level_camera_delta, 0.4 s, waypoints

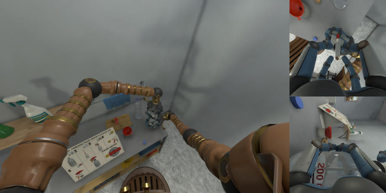R 18 905 468, -95 -1 -30, -20 -71 67, 4, tips 0 -18 174, 5 -4 173, -5 6 173, -20 2 171. L 83 773 488, -2 100 1, -17 -1 99, 50, tips 0 35 179, 35 0 179, 0 -35 179, -35 0 179. Base. Camera 1038, 0 74 68, 100 0 0

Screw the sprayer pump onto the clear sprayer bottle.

R500500501500500499496t500510495i482504488m505481487r511499495 L501482499500431500499t500500500i500500500m500499500r500500500 B500500500
